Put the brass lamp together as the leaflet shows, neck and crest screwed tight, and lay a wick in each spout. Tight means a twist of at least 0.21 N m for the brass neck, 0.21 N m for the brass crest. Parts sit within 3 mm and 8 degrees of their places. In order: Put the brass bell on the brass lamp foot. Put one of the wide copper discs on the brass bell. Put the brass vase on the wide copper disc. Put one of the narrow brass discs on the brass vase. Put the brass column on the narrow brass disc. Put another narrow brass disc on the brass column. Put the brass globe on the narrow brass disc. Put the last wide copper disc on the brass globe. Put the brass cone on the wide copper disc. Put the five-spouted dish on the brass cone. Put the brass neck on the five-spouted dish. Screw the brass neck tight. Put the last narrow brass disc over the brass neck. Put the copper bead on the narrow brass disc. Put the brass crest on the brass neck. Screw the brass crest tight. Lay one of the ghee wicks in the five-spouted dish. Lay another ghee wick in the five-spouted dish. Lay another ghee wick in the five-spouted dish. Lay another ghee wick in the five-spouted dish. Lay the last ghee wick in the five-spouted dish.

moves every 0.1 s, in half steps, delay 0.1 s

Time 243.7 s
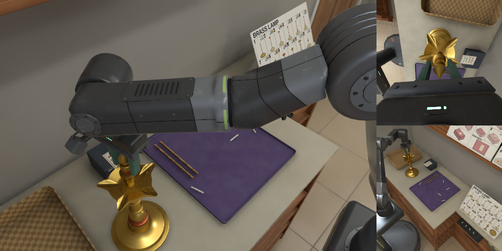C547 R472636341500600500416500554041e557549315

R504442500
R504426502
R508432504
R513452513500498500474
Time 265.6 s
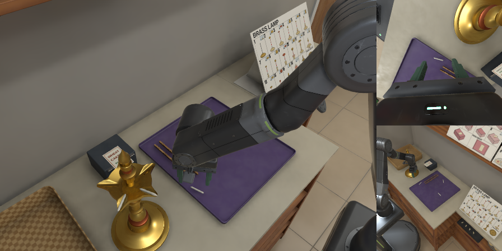C547 R511681361501600502401500517064e560548326

R516588555498548502500
R510564538498534502500
R507540524500522502500
R504518510
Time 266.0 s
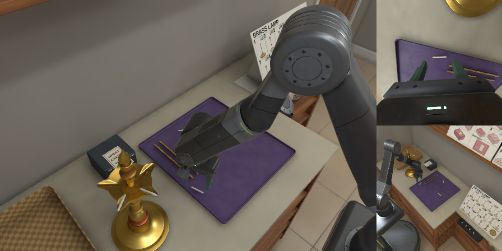C547 R514698371500600500411500547064e550560338

R502504502500502500500
hold
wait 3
R502498500
R504498500
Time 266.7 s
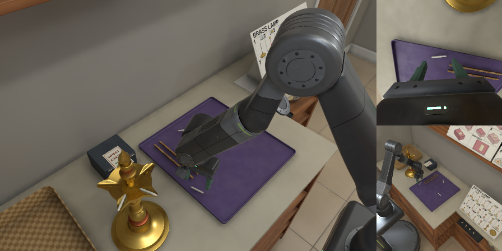C547 R514699372500600500413500549064e549561340

hold
hold
hold
R502512500
R502528500
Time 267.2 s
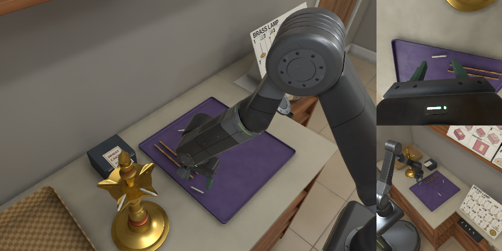C547 R514699372500600500413500549064e549561340

R502542500
R502546498
R502536498
R502522500
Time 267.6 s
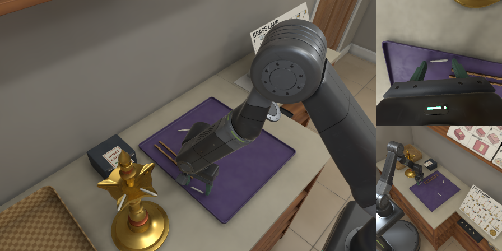C547 R515709372500600500413500549064e545567342

R502510500
hold
hold
R502500498500500500497
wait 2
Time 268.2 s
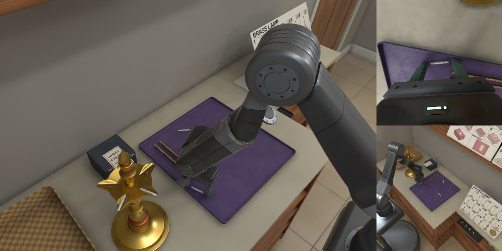C547 R514710372500600500413500549064e543569342

hold
R502500500500500500497
hold
R500500500500500500497
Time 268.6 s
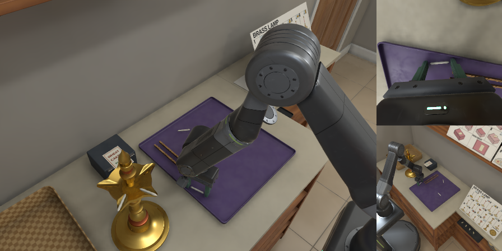C547 R515710372500600500413500549058e543569342

hold
R502500500500500500497
hold
R502500498500500500497
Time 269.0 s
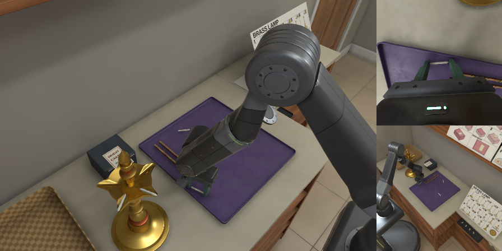C547 R514710372500600500413500549051e543569342

hold
R502500498500500500497
hold
hold
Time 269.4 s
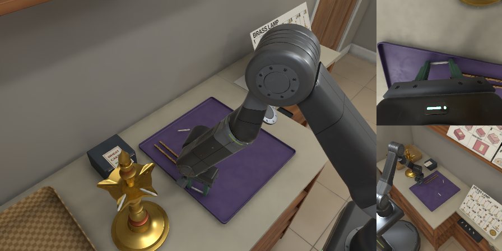C547 R515710372500600500413500549048e543569342

R502500500500500500496
R502500500500500500509
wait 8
R504494504
R506490508
R508496510
R506506510
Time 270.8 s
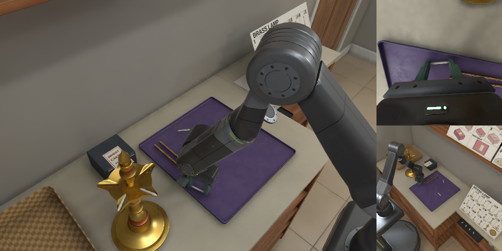C547 R515710373500600500413500549048e544568343

R504506506
hold
hold
hold
R502500500500500500510
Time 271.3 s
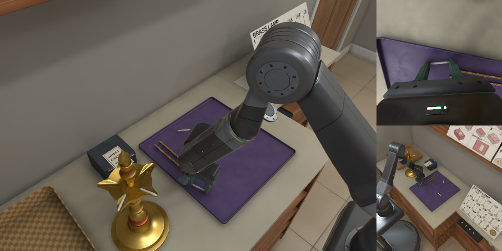C547 R516710375500600500413500549048e544569344

hold
hold
hold
R502492498
R502480498
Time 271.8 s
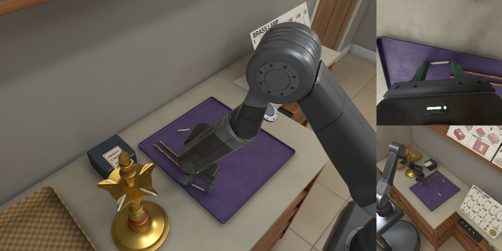C547 R516710375500600500413500549058e544569344

R500468500498490502497
R500462502496476504496
R500468502490456504500
R500476502484432503500
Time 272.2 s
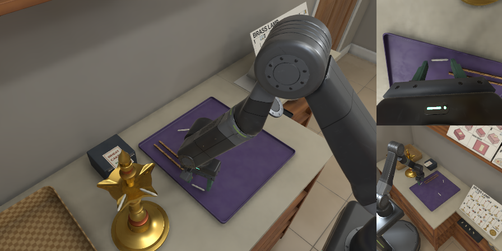C547 R516705375499600498409500541058e547565343

R500484502480416501497
R498488502478408499500
R498490500476404497497
R498488500476402493500
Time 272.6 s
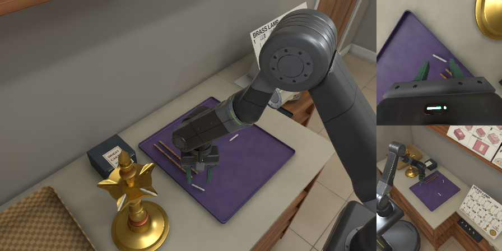C547 R515701375503599485401501485051e549565347

R500490498480406489497
R498490498485414487500
R500492498489430487497
R500494500492452490500
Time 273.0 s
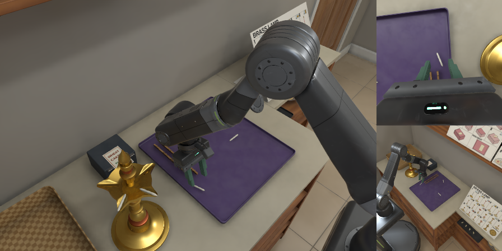C547 R515699375523595479433500426045e544571347

R502498498496474494497
hold
R502498500500498500497
hold
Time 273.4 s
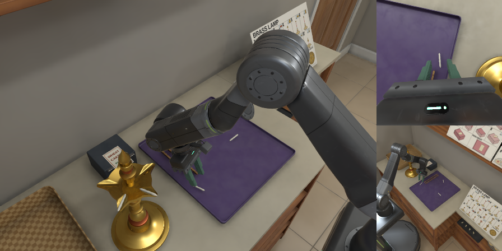C547 R514698375532593482452500412039e541573346

R502498500502500500497
hold
R502498498500500502497
hold
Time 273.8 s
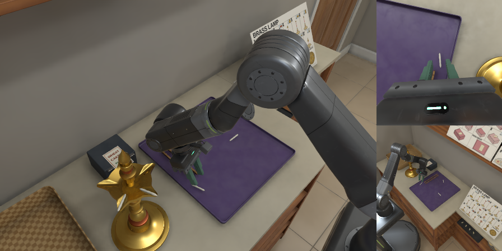C547 R514698375532593483452501412033e541573346

R500500500500500500497
hold
R502498500500500500497
R502504500
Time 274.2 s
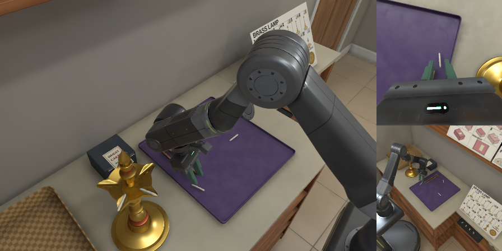C547 R514699375532593483452500412027e541573346

R500516500500502500500
R498532500
R500546500
R500546500
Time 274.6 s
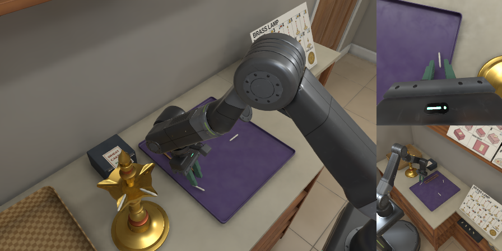C547 R514702375532593482451500413024e540576347

R500532500
R502516500
hold
hold
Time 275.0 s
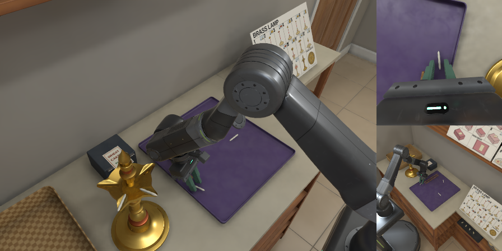C547 R514709375532593482451500413024e537581348

R502500500500500500497
hold
hold
R502500498500500500497
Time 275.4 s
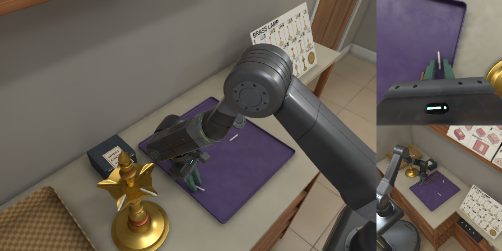C547 R514709375532593482451500413021e537581348

hold
R502500498500500500497
hold
R502500500500500500497
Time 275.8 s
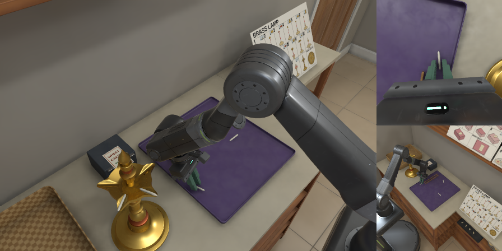C547 R514709375532593482451500413015e537581348

hold
R502500500500500502497
hold
R502500500500500500497
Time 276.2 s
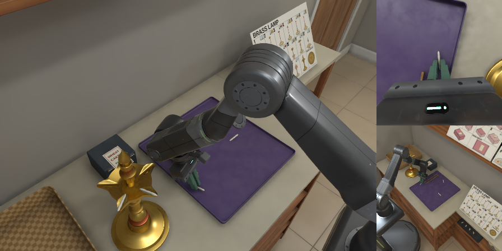C547 R514709375532593482451500413007e537581348

hold
hold
R502498498
R502486498
R498470500500500500508
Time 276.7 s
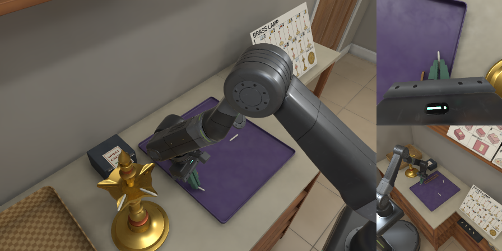C547 R514709375532593482451500413005e537581348

R488444501502498502500
R474424501502494502500
R458410502502490502500
R444408503500488502500
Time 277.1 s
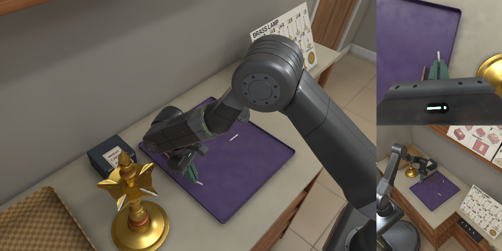C547 R511699375531594484453500412005e540575345

R434406503500486502500
R428406503502484502500
R424406501502482504500
R424406497502482504500
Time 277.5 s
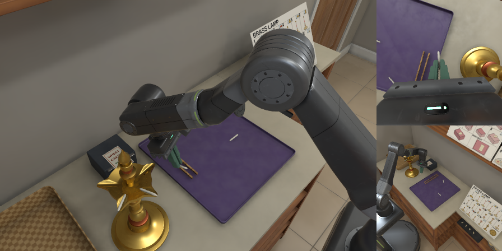C547 R497679376531594488462500407005e541570341

R422408491502482506500
R421410482502480506500
R419416470500478506500
R420422458500476506500
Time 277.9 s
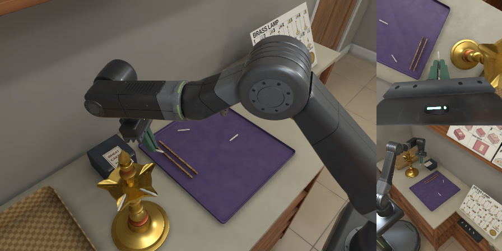C547 R480659374529595493475500403005e539571336

R425436441500474506500
R431448425502474506500
R442468409502474506500
R450482400500476506500
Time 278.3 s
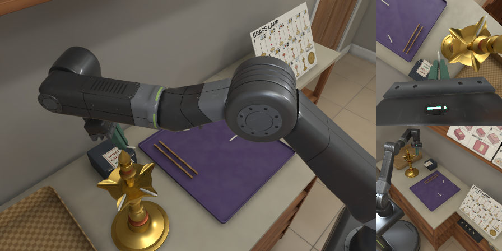C547 R463645363526597499494500400005e533576328

R462494404498478506500
R472500417498480506500
R491506444500486506500
R507514470500492504500
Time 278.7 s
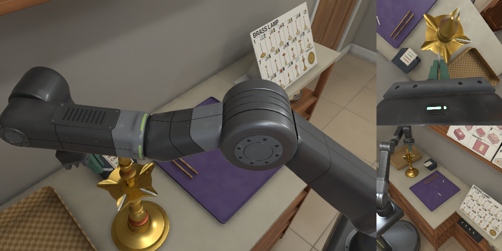C547 R454643343522598502510500401005e530577317

R520518491
R524522501
R518520503
R508516500
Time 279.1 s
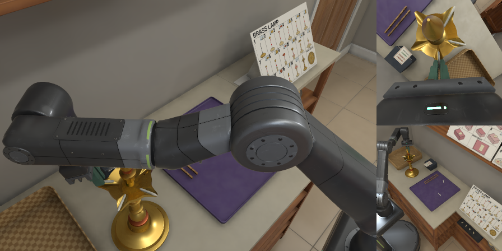C547 R457648339520598503514500401005e533573315

R502508500
R502502500
hold
hold
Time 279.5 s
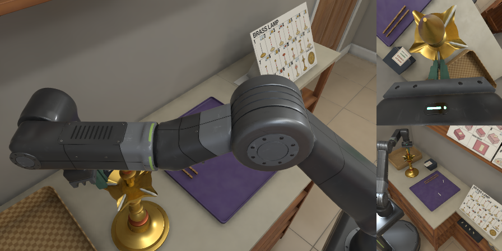C547 R457650339520598503514500401005e533573315

hold
hold
R506498502
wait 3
R500498500
hold
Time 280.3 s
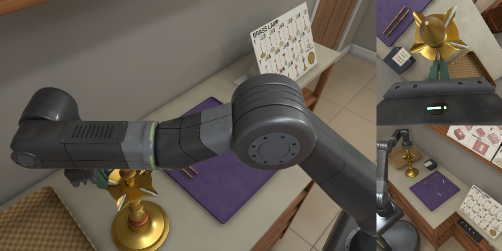C547 R457650339520598503514500401005e533573315

R500498500
R502498500500500500510
hold
hold
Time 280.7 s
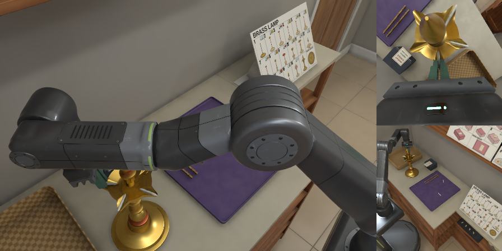C547 R457650339520598503514500401005e533573315

hold
hold
hold
R504496500
R504484500
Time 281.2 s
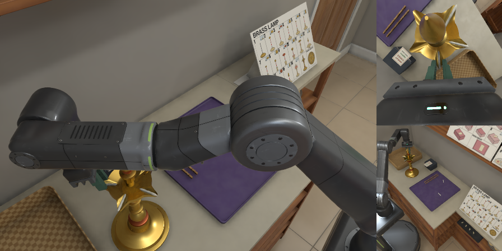C547 R457650339521598503514500401015e533573315

R504468500
R504454502
R506450510500500502509
R506458536500500504500
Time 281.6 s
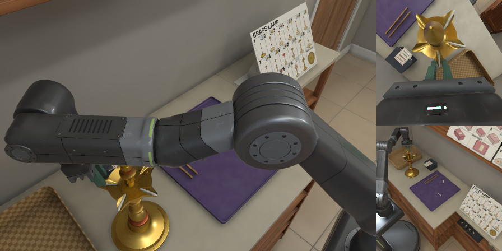C547 R457645339521598503514500401015e534572315

R509474562500500508500
R512494591497500512500
R519508607497500514500
R529526613497500514500
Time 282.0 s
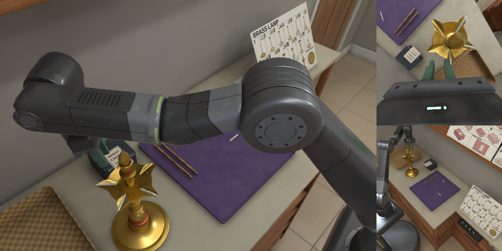C547 R458639351515599502514500401024e537569321

R537540610499500516500
R543552604499500516500
R548556600499500516500
R550560596497500514500
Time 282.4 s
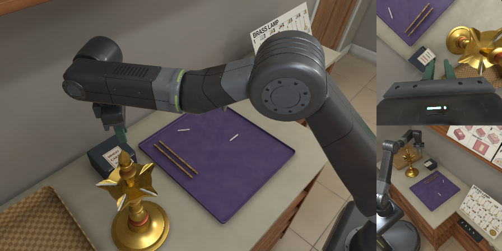C547 R465647375504600501514500401024e542566333

R552562594497500514500
R554566593499500514500
R556566589499500514500
R556568587499500514500
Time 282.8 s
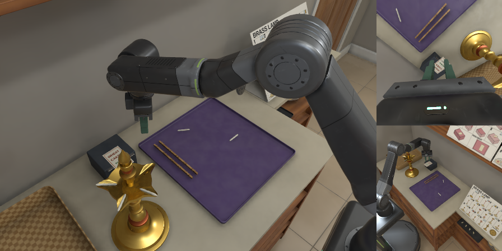C547 R476661395494600499514500401024e547565344

R556570587499500514500
R558570585499500514500
R558570583499500514500
R558572583497500514500
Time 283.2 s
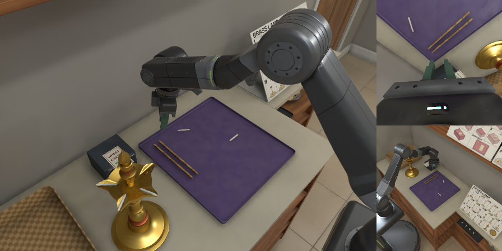C547 R487676414484599498514500401024e551569357

R556572581497500514500
R553566576499500512500
R547558566499502512500
R536542548
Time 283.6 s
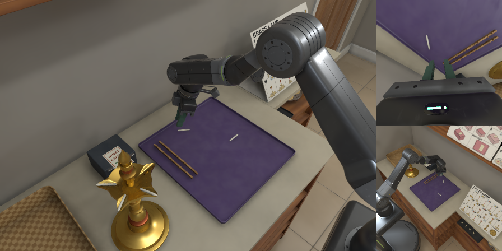C547 R499692431475597496515500401024e555578372

R523526529500500504500
R510510510
R504502502
hold
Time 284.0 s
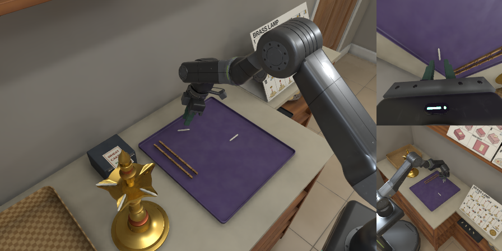C547 R505699439471596495514500401024e558583378

hold
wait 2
R498498496
R498498494
hold
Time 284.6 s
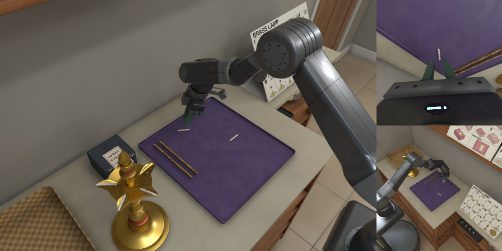C547 R504699438471596496514500401024e558583378

hold
hold
R500510500
R500524500
R498540498
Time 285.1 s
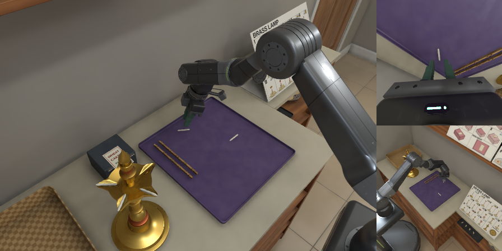C547 R504700438471596496514500401024e557583378

R498546498
R500540498
R502524498
hold
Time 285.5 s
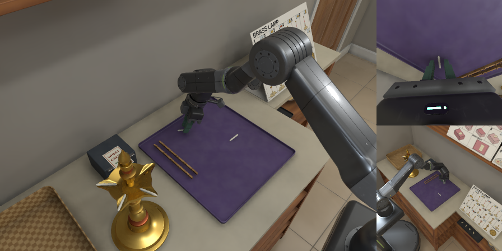C547 R504709438471596495514500401024e555589380

hold
R500500498
hold
R500498498500500502497
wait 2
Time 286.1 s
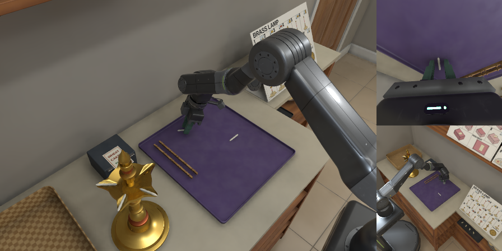C547 R504710438470595496514500401024e555590381

hold
hold
R500500500502500500497
hold
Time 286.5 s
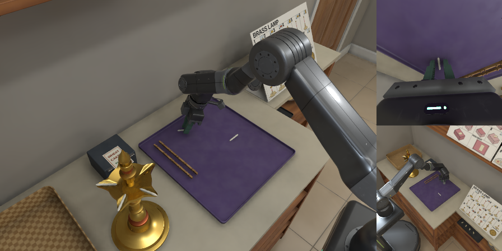C547 R504710438470595495514500401021e555590381

R500500498500500500497
hold
R500500498500500500497
hold
